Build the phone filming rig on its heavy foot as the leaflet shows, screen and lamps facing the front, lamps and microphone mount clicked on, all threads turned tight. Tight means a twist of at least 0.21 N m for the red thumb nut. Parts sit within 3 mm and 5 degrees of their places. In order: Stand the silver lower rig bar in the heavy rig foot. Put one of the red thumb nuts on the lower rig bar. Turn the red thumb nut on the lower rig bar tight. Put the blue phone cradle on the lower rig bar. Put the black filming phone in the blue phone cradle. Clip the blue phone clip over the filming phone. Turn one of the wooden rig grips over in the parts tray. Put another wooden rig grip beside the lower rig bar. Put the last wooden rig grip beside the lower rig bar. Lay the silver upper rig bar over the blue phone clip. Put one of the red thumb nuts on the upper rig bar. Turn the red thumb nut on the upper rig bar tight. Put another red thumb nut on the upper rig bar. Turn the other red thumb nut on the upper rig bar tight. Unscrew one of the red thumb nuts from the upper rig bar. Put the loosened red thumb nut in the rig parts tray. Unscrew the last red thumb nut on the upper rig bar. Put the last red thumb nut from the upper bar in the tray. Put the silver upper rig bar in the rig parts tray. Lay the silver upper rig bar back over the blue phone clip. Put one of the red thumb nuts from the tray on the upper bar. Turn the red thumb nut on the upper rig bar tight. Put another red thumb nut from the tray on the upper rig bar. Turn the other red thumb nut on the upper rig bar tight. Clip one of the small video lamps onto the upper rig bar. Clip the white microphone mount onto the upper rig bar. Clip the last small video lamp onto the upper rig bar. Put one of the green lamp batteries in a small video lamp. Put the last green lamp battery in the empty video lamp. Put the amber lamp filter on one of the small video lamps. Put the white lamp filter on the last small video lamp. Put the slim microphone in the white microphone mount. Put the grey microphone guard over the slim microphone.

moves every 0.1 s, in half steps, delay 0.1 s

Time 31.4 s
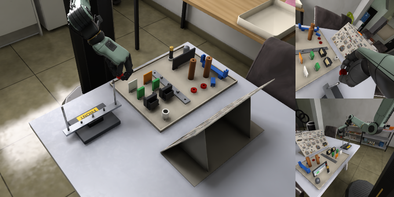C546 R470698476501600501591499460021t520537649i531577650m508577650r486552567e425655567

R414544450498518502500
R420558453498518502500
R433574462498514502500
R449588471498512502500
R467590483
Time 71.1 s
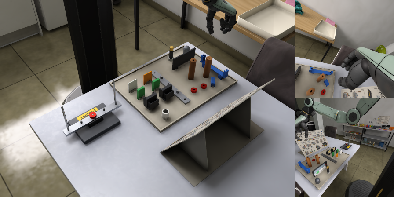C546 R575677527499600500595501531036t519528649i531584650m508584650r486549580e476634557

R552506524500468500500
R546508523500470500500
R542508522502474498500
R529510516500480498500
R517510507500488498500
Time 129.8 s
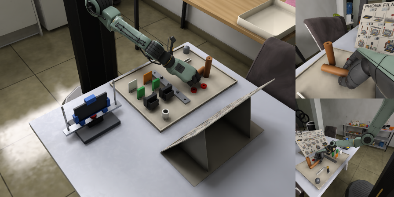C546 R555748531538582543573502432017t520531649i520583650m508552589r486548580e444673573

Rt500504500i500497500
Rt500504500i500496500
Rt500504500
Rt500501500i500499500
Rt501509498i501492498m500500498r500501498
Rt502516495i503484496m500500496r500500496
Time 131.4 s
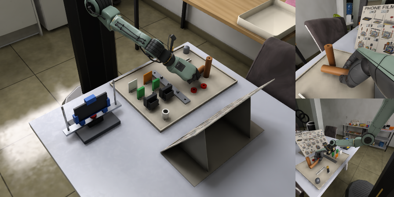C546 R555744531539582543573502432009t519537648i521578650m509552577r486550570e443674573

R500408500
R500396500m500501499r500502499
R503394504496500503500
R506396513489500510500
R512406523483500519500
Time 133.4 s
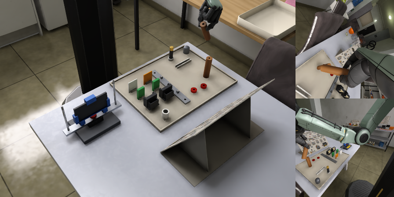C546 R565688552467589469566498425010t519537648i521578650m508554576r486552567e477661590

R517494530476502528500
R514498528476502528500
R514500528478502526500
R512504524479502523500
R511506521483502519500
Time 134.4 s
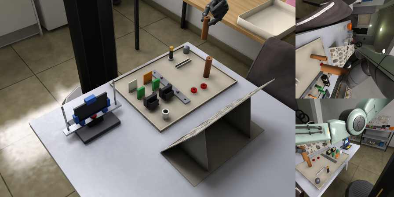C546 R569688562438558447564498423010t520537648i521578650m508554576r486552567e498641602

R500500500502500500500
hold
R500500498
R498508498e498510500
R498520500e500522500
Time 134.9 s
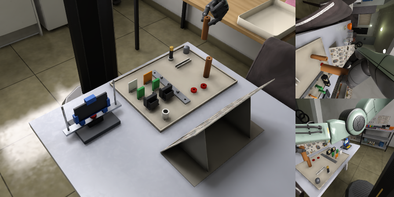C546 R569688562438559448564498423010t520537648i521578650m508554576r486552567e498641602

R500532500e500534500
R500542500e500540500
R500552500e502538502
R500546500e502538502
R500542500e500540500
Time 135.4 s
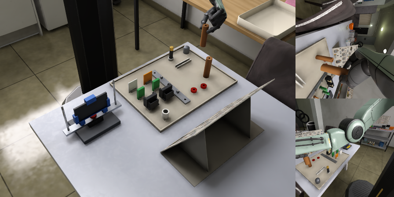C546 R569700562438559448563498423010t520537648i521578650m508554576r486552567e499649602

R500540500e500540500
R500536500e500540500
R500536500e500540500
R500538500e500540500
R500542500e500540500
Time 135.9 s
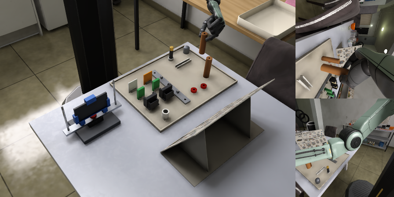C546 R569710562438559448563498423010t520537648i521578650m508554576r486552567e499660602

R500538500e500542500
R500538500e498542500
R500540500e500542500
R498540500e500542500
R498530500e498542500
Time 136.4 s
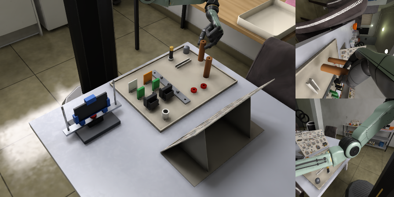C546 R569722562438559448564498423010t520537648i521578650m508554576r486552567e499672602

R500518500e498534500
hold
hold
hold
hold
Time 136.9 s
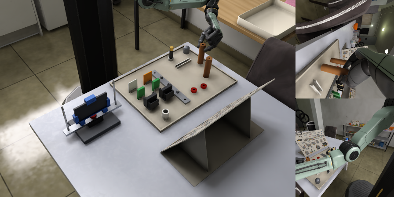C546 R569725562438559448564498423010t520537648i521578650m508554576r486552567e498678602

R500506500498500502500
R500510500
R500510502498500502500
R500510502
R500510500
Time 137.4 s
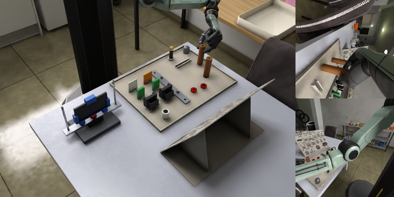C546 R569727562437557447564498423010t520537648i521578650m508554576r486552567e500677602

R498510500
R498506500
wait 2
Rt502510498i501490498
Rt501500500i500499500
Rt500499500i500501500
hold
R500502498t500499500
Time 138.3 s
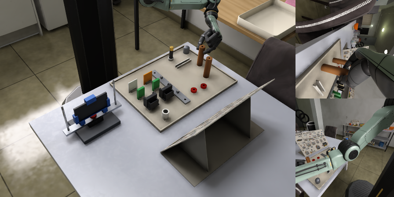C546 R569729562437557447564498423012t520536648i521580650m508554576r486552567e500676602

Ri500501500
Rt501495500i500505500m500500501r500500501
Rt500491500i499507500m500499506r500498505
Rt500493500i499504500m500498509r500499506
Rm500498509r500499506
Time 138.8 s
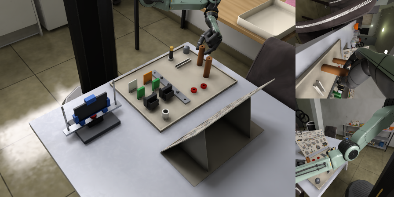C546 R569729562437557447564498423020t520530648i520585650m508554578r486551569e500676602

Rm499500507r500499506
Rm499500503r500498505
R500490500m500501503r500498504
R500472500
R500456498502500498500
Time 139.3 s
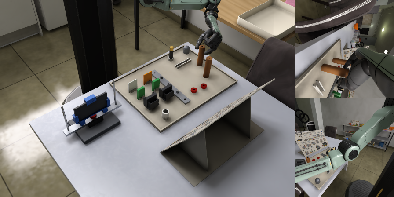C546 R569728562437557447564498423024t520527648i520586650m508552588r486549578e500676602

R499446496501500496500
R499450494502500498500
R499464496504500497500
R500478498
hold
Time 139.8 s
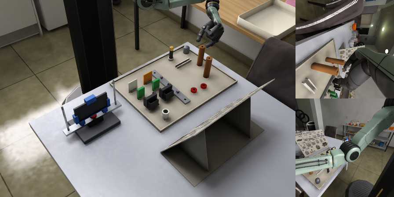C546 R569716561439561448564498423024t520527648i520586650m508553589r486548579e497680601

hold
hold
hold
hold
R500500502
hold
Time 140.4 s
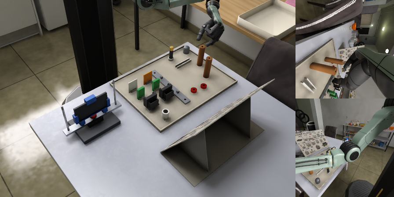C546 R569715561439561449564498423024t520527648i520586650m508553589r486548579e497680601

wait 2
Rt500499500i500502500m500500501
Rt500491502i501510502m499500513
Rt500477502i503521502m498517540
Rt500471500i507529500m496550554
Rt500472497i508526497m499566541
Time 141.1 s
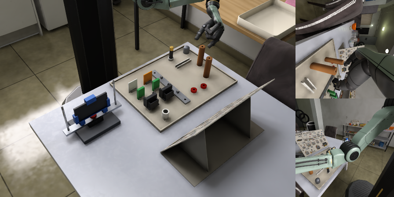C546 R569715561439561449564498423053t519510651i522603652m506560621r486548579e497680601

Rt500482497i507516497m502546517
Ri504507498m503524502
Rm502511500
hold
hold
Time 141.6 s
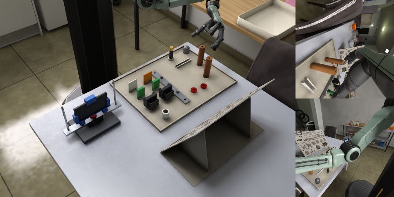C546 R569715561439561449564498423115t519487647i530625649m508624650r486548579e497680601

R500498500t500503501i500499501
R501488494503500495500t500508501i500493501m500496500
R502478488509500491500t500511501i500490501m500493500
R501476482514500486500t500511500i500489500m500490500
R500480474517500481500t500510500i500490500m500490500
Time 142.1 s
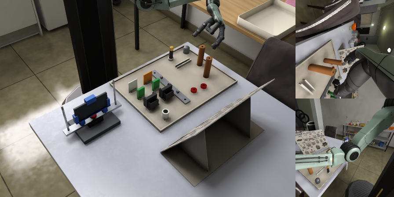C546 R570712559443566451564499423102t519497649i530616650m508620650r486548579e497681600

R501486469521502477500t500510500i500490500m500489500
R503490467522502474500t500511500i500490500m500489500
R501492467523500476500t500511500i500490500m500489500
R501494467523500476500t500511500i500490500m500490500
R501498467522502474500t500510500i500489500m500490500
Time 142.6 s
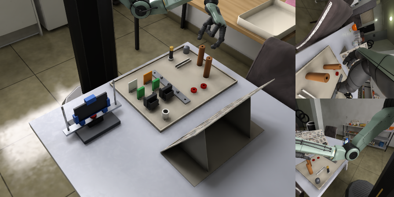C546 R571710552459585467563501423068t519514649i530599650m508602650r486548579e492686592

R501500465522502474500t500509500i500489500m500490500
R501502465522500474500t500508500i500495500m500489500
R503504465522500474500t500502500i500495500m500495500
R501508467522500474500t500502500m500495500
R501510467521500477500m500498499
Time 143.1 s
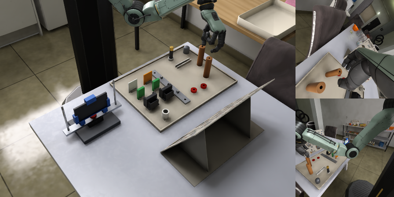C546 R573711543482598488563502422044t519525649i530587650m508588650r486548579e485692583

R500516472519502479500t501509499i500495499m500495499r500501498
R501520478515502481500t500502500i501500500m500499500r500500501
R500524486510500488500r500500501
R499522494i500502500
R500514498
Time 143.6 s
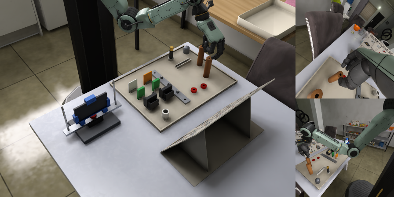C546 R574716538498600502563503423038t519528649i531585650m508585650r486548580e478696576

R500504500
hold
hold
R500514500
R500528498502500498500
R498530498
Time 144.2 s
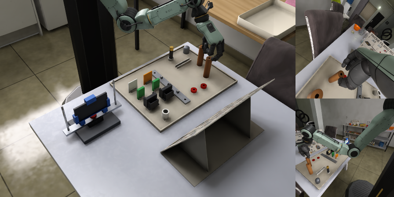C546 R574718538498600502563503423038t519527649i531585650m508585650r486548580e477697576

R498526498
R500522500
R500516500
hold
hold
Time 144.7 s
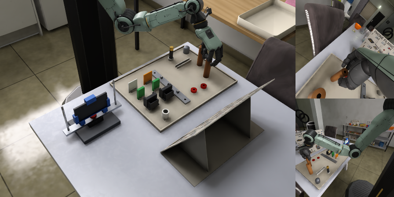C546 R573725538499600503563503423039t519527649i531585650m508585650r486548580e474699577

hold
Rt500504500i500497500m500497500
Rt500506500i500496500m500495500
Rt500506500i500496500m500495500
Rt500505500i500496500m500495500
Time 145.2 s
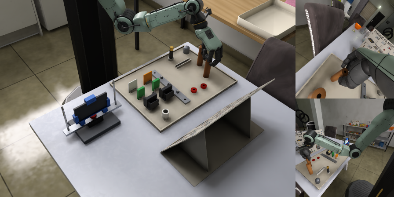C546 R573725538499600503563503423031t519532649i531582650m508581650r486548580e474699577

Rt500505500i500496500m500495500
Rt500504500i500496500m500495500
Rt500499500i500496500m501500500
Rt500504499i500499500m500499499
Rt501511497i500498499m500496498r500500497
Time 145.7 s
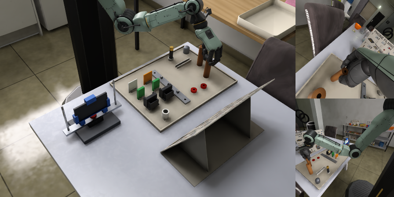C546 R573725538499600503563503423024t519534649i531577650m508577650r486548580e474699577

Rt501516496i499496499m499494498r500500496
Rt501511497i499496499
Ri499495498m500494498r500500497
Rt500510497i499494498r500500497
Rt500511497r500500497
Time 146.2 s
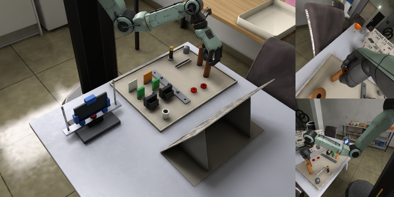C546 R573725538499600503563503423021t520537649i530578650m508577650r487549575e474699577

Rr500501497
R500496500t501512497r500501497
R500488500m500494498r500501497e502486500
R500474500r500501497e500472500
R500462500t501513497m499493498e500462500
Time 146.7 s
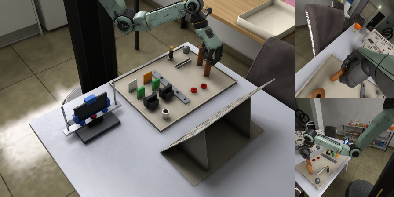C546 R574723537499600503563503423021t520537649i530578650m508576650r486550570e474698577

R498454502i499494499r500501498e504458499
R500446500r500502499e506456499
R500452500t500513496i500493498m500493497e504458499
R500460500e502460500
R500464500t500514496e500460500
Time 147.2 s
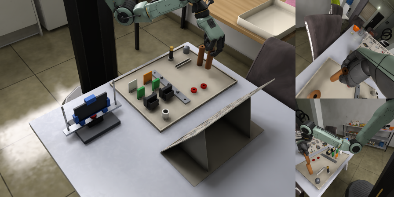C546 R574711538499600503563503423021t520537649i531577650m508576650r486552567e475687577

R500460500e502458500
R498458500e502458500
R498458500e500458500
R500458500e500458500
R500458500e502458500
